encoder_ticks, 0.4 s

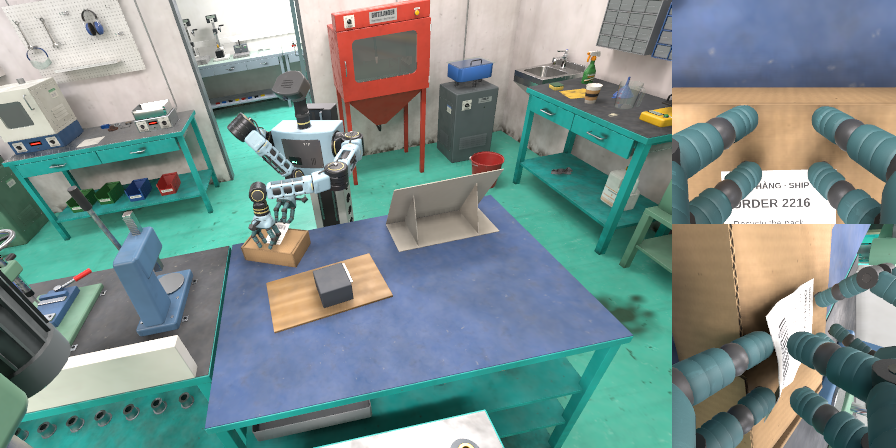R joints 131 -10 -128 129 -129 77 -30, 426 9 101, 87 3 -50, 50 1 87, 7, tips 19 -13 129, 19 10 128, -19 11 129, -19 -13 130. L joints 88 10 -87 71 -101 88 -29, 557 9 89, 17 0 -99, 2 -100 0, 29, tips 18 23 131, 19 -22 131, -19 -21 131, -19 23 131. Torso joints 673. Base. Camera 1442 748 936, -73 -35 -58, -34 93 -13
3535,1930,590,3512,584,2925,1704,7,19,-13,129,19,10,128,-19,11,129,-19,-13,130,3054,2167,1062,2854,901,3046,1722,29,18,23,131,19,-22,131,-19,-21,131,-19,23,131,673,0,0,2048

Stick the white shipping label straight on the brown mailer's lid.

3541,2137,691,3602,842,2968,1651,14,19,-16,131,19,16,130,-19,15,131,-19,-16,130,3055,2166,1058,2856,895,3043,1725,29,18,23,131,19,-22,131,-19,-24,132,-19,27,133,672,0,0,2048
